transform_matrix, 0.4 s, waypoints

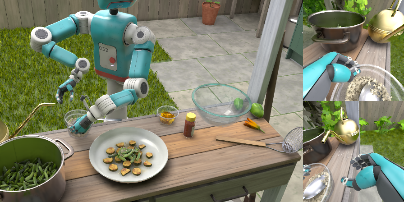R 356 -28 126, 64 52 -56, 52 -83 -17, 33, tips 10 9 82, 14 52 82, 3 52 83, -8 53 81, -18 54 72. L 456 71 98, -9 -77 -63, -97 -7 23, 0, tips 9 -27 81, 14 -34 82, 3 -32 83, -9 -32 81, -18 -31 72. Camera 1240 726 919, -76 -33 -57, -43 90 6
right matrix: 0.560 0.524 0.642 0.356 0.183 -0.834 0.521 -0.028 0.808 -0.174 -0.563 0.126; gripper: 0.033; thumb: 0.010 0.009 0.082; index: 0.014 0.052 0.082; middle: 0.003 0.052 0.083; ring: -0.008 0.053 0.081; little: -0.018 0.054 0.072
left matrix: 0.222 -0.971 -0.089 0.456 -0.629 -0.072 -0.774 0.071 0.745 0.228 -0.627 0.098; gripper: 0.000; thumb: 0.009 -0.027 0.081; index: 0.014 -0.034 0.082; middle: 0.003 -0.032 0.083; ring: -0.009 -0.032 0.081; little: -0.018 -0.031 0.072

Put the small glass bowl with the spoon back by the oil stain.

right index: 0.014 0.053 0.083; ring: -0.008 0.053 0.080; little: -0.018 0.053 0.072
left matrix: 0.256 -0.959 -0.119 0.456 -0.628 -0.071 -0.775 0.072 0.735 0.273 -0.621 0.122; thumb: 0.013 -0.060 0.055; index: 0.011 -0.012 0.067; middle: 0.004 -0.018 0.073; ring: -0.007 -0.025 0.076; little: -0.016 -0.029 0.071
